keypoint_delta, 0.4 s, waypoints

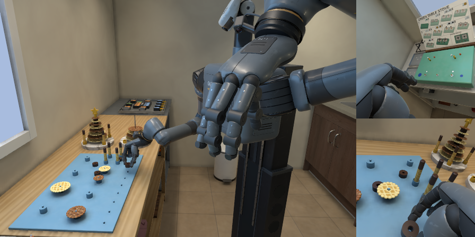R -226 536 1003, -21 94 -27, -69 5 72, 12, tips 16 26 123, 25 64 125, 6 44 64, -13 41 57. L 83 121 324, 0 100 0, 73 0 69, 96, tips 17 13 122, 29 -106 123, 6 -107 125, -18 -107 121. Base. Camera 596, 0 30 95, 100 -1 0

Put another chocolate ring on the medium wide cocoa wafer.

R484460585490499509506498492t502510498i499491497m500501500r500501499 L500499501500501500500501500 B500500500
